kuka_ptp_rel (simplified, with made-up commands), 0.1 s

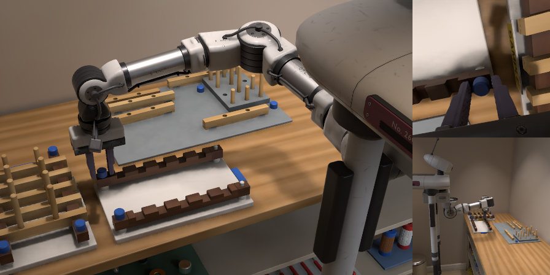R joints -4 100 -98 86 -81 83 -91, 646 413 65, 3 0 -100, 1 100 0, 30. Torso joints 652. Base. Camera -380 593 855, 76 -32 -57, -39 -92 0

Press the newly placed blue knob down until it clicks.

PTP_REL {A1 -0.06, A2 0.24, A3 0.25, A4 -0.23, A5 0.24, A6 0.30, A7 -0.17}
GRIP(35.9)
